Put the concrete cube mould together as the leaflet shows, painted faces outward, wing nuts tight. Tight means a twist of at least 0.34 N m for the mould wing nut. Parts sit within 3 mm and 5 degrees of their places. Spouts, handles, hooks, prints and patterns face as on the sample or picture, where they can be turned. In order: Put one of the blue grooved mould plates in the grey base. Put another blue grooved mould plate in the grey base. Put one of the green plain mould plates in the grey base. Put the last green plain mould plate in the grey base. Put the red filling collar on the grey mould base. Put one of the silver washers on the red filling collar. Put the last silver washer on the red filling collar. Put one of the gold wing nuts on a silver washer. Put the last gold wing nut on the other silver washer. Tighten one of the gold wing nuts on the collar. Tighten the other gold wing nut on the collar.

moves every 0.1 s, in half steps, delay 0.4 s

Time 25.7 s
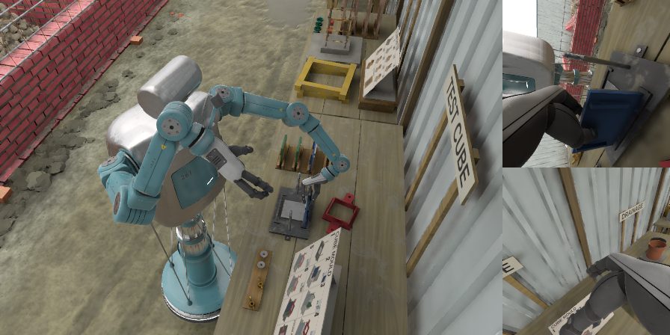C548 R503666399565565540534521409096t515488623i521606624m504606625e425692394 L556831503483581444597504477004t514468624i516442625m506455563e540748548

L500494500i500501501m500499504
L500482500m500500502
L498470501t500499500m500500502
L498462501m500500502
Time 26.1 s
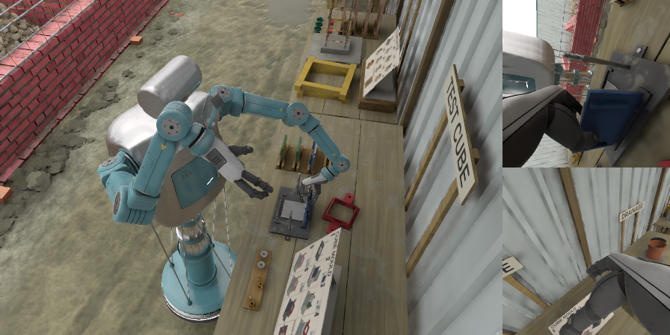C548 R503666399565565540534521409096t515488623i521606624m504606625e425692394 L556831503483581444597504477015t515474624i515432625m507456569e540748548

L501460502m500500502
L503458508
L503450516m500500501
L504438526500500500500e502458537
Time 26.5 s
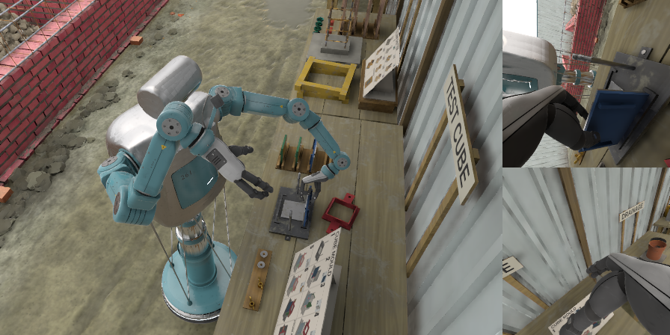C548 R503666399565565540534521409096t515488623i521606624m504606625e425692394 L556827503483581444597504477014t515474625i515433626m507456572e541745550

L506434532e497454541
L506436532
L505448528
L505464521
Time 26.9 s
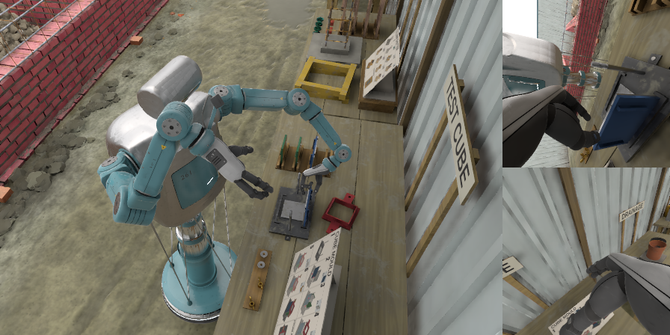C548 R503666399565565540534521409096t515488623i521606624m504606625e425692394 L556817505484581444597504478013t515473625i515433626m507456574e542738556

L503480514
hold
L500498500
hold
